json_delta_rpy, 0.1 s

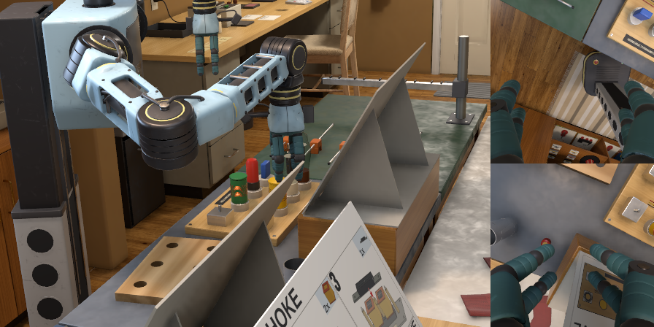R 429 -255 208, 0 1 -100, -3 100 1, 38, tips 19 -27 131, 19 27 131, -19 27 131, -19 -27 131. L 272 334 285, 0 0 -100, 0 -100 0, 112, tips 19 66 131, 19 -66 131, -19 -66 131, -19 66 131. Base. Camera 343 -1697 754, 0 94 -34, 100 -2 -5

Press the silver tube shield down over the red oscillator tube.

{"right": {"position": {"x": 0.2, "y": -8.4, "z": -3.5}, "grip": 0.41, "thumb": {"thumb_x": 0.0, "thumb_y": -2.6, "thumb_z": 0.0}, "index": {"index_x": 0.0, "index_y": 2.6, "index_z": 0.0}, "middle": {"middle_x": 0.0, "middle_y": 2.6, "middle_z": 0.0}, "ring": {"ring_x": 0.0, "ring_y": -2.5, "ring_z": 0.0}}, "left": {"position": {"x": -0.1, "y": -0.4, "z": -0.1}}}
